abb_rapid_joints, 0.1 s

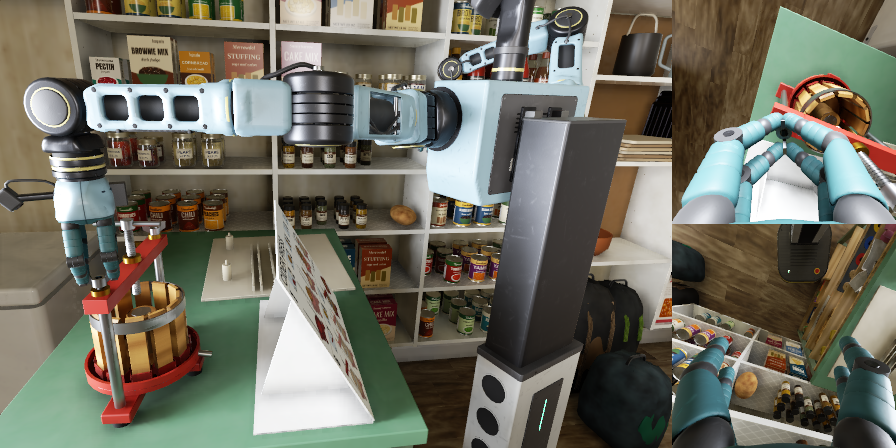R joints -20 146 35 122 -43 67 139, 375 -166 358, 0 0 -100, 0 100 0, 112, tips 19 -66 131, 19 66 131, -19 66 131, -19 -66 131. L joints 80 121 -86 61 -84 89 -63, 87 764 261, 0 0 -100, 100 -5 0, 0, tips 19 5 130, 19 -8 131, -19 -5 131, -19 8 130. Torso joints 875. Base. Camera -517 746 507, 81 -49 -31, -51 -86 3
T_ROB_R: MoveAbsJ [-20.1,146.2,35.3,121.6,-42.6,67.1,139.5], vmax, fine, tool0;
T_ROB_R: g_MoveTo 111.7;
T_ROB_R: Set_thumb [18.6,-65.9,131.2];
T_ROB_R: Set_index [18.6,65.7,131.2];
T_ROB_R: Set_middle [-18.6,65.7,131.2];
T_ROB_R: Set_ring [-18.6,-65.7,131.2];
T_ROB_L: MoveAbsJ [80.4,120.6,-85.5,60.8,-83.8,89.2,-62.8], vmax, fine, tool0;
T_ROB_L: g_MoveTo 0.0;
T_ROB_L: Set_thumb [18.6,5.5,130.5];
T_ROB_L: Set_index [18.6,-7.9,130.6];
T_ROB_L: Set_middle [-18.6,-5.4,130.6];
T_ROB_L: Set_ring [-18.6,7.9,130.3];
Set_torso [875.2];
Set_base [0.0,0.0,0.0];

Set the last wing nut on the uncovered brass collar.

T_ROB_R: MoveAbsJ [-20.1,146.2,35.3,121.6,-42.7,67.0,139.5], vmax, fine, tool0;
T_ROB_L: MoveAbsJ [79.8,120.7,-84.0,60.6,-84.0,90.0,-62.7], vmax, fine, tool0;
T_ROB_L: Set_thumb [18.6,6.5,130.5];
T_ROB_L: Set_index [18.6,-8.9,130.6];
T_ROB_L: Set_middle [-18.6,-6.3,130.6];
T_ROB_L: Set_ring [-18.6,8.9,130.3];
Set_base [0.0,0.1,0.0];
